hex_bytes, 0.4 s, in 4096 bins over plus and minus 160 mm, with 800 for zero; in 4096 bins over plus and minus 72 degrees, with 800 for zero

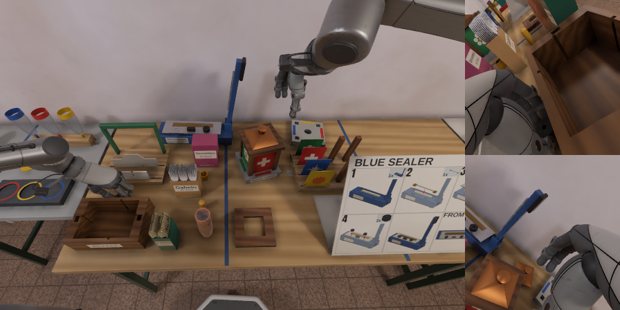R 136 332 446, 0 100 0, -15 0 99, 64, tips 12 11 134, 26 91 135, 7 91 136, -11 43 71. L -381 637 345, 0 100 0, -100 0 -5, 24, tips 16 -33 133, 25 -73 134, 6 -74 134, -11 -43 70. Base. Head 2 50. Camera 655, 0 77 64, 100 0 0

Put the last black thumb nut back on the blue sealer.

8008008008008008006138008008008008008008008008008008008007FC7FB808800800800B897F585281B8017D580E8058628147FA7FF816800800800800800
